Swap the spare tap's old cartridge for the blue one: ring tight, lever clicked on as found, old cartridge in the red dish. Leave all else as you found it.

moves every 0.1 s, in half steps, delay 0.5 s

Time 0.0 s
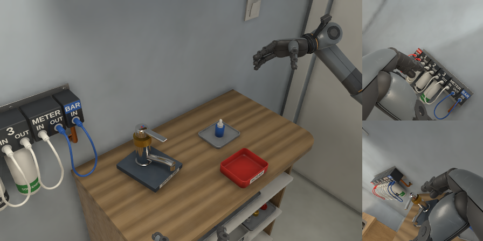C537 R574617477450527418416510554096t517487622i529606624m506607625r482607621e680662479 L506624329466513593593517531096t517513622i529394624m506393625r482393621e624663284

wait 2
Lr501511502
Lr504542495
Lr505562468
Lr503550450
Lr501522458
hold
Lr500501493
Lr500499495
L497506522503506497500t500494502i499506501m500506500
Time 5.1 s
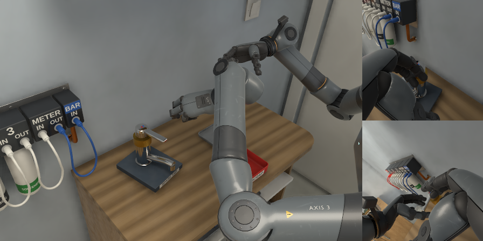C537 R544617465467527409407510536096t517487622i529606624m506607625r482607621e648662487 L508641447486581557597500523056t517489624i527418625m506417624r487460567e532624338

R507498505 L507496505
R505498504
hold
L496502499
hold
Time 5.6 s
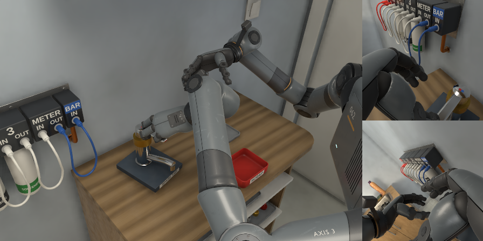C537 R520617449484527405402510519096t517487622i529606623m506607625r482607621e619662489 L487641425476581554591500540056t517489624i527418625m506417624r487460567e530624323

hold
hold
L493502508
L483508518
L469514534e494480530
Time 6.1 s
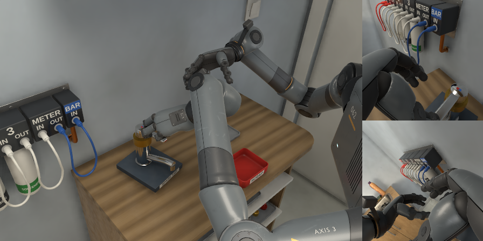C537 R521617450483527405403510520096t517487622i529606623m506607625r482607621e619662490 L488641426476581554592500540056t517489624i527418625m506417624r487460567e530624324

L456518546500502500500e493474540
L452520553
L453524551e499486551
L462526544e500480542
R502500501 L472528533
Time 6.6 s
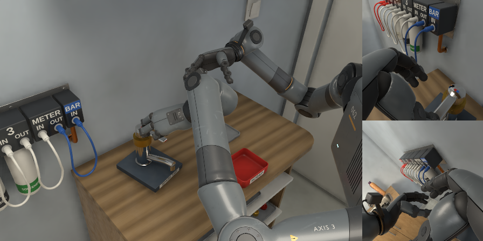C537 R521617449483527405403510520096t517487622i529606623m506607625r482607621e619662490 L486642428476581554592500540056t517489624i527418625m506417624r487460567e530624325

L485530520
L494532513500502500500e502500513
L498532506e499492508
L499528504e500496506
L499522502
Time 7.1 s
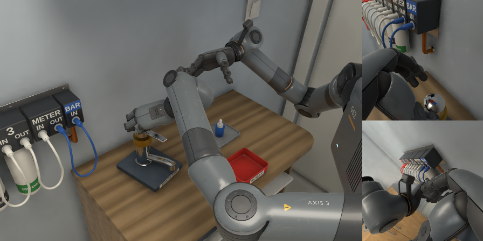C537 R521617450483527405403510520096t517487622i529606623m506607625r482607621e619662490 L474649441477581554592500539056t517489624i527418625m506417624r487460567e529619338

L499514502
L500506500
hold
hold
hold
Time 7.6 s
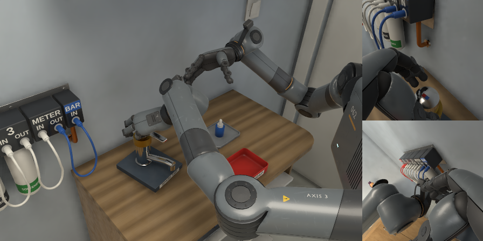C537 R521617450483527405403510520096t517487622i529606623m506607625r482607621e619662489 L472657444477581554592500539056t517489624i527418625m506417624r487460567e529618342

Lt500497500i500503500m500503500
Lt500495500i500505500m500505500
Lt500495500m500505500
L500500500t500496500i500505500m500505500
Lt500496500i500505500m500505500
Lt500496500i500505500m500505500
Lt500496500i500505500m500505500
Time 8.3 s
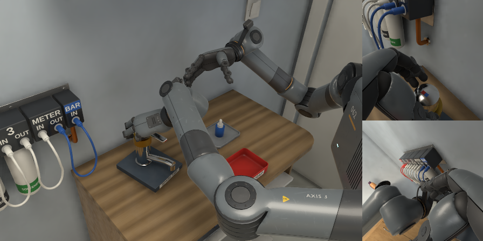C537 R521617450483527405403510520096t517487622i529606623m506607625r482607621e619662489 L472658444477581554592500539053t517488624i527419625m506418624r487460567e530619342

Lt500501500i500505500m500505500
Li500500499m500505500
Lt500491499i500504499m500503499
Lt502471493i499513497m500510496r500500498
Lt503464488i499517496m500514494r500500497
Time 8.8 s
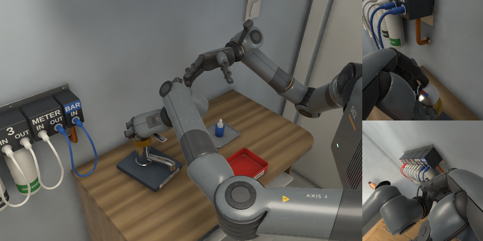C537 R521617450483527405403510520096t517487622i529606623m506607625r482607621e619662489 L472658444477581554592500539039t517482624i526427625m506427624r487460567e530619342

L500498500t504466489r500500497
L500494500t504466489i498519495m500516494r500500497
L498490499r500500497
L500484500t505464487i498520495m500517494r500500497
L501476498t506459484i498521494m500518493r500500497
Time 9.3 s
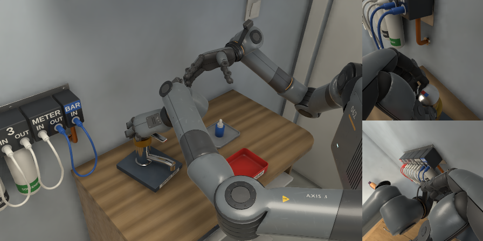C537 R521617450483527405403510520096t517487622i529606623m506607625r482607621e619662489 L472658444477581554592500539035t517480624i526429624m506430624r487460566e530619342

L501472498t507455480i498524492m500521491
L500478500500500500500t508454479i498525491m500522490r500499497
L500474500i498526491
L500466500
L503466499r500499499
